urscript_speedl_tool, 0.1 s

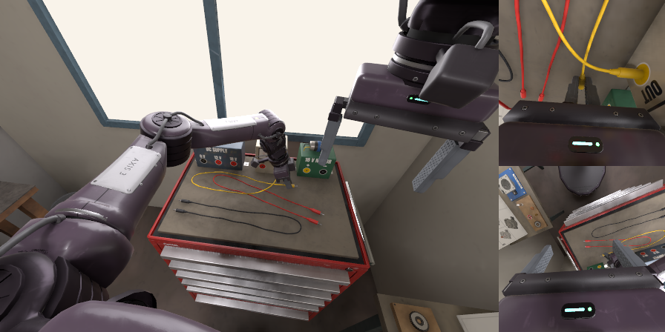R 164 184 192, 0 100 0, -91 0 42, 110. L 151 566 499, 37 93 -5, 13 0 99, 11. Base. Camera 591, 0 69 73, 100 0 0

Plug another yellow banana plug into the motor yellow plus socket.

speedl(in_tool([0.000, 0.000, 0.000, 0.00, 0.00, 0.00]), a=5) # right
rq_move(0) # right
speedl(in_tool([-0.059, -0.050, -0.101, -0.12, -0.04, -0.84]), a=5) # left
rq_move(253) # left
set_base([0.000, 0.000, 0.00])
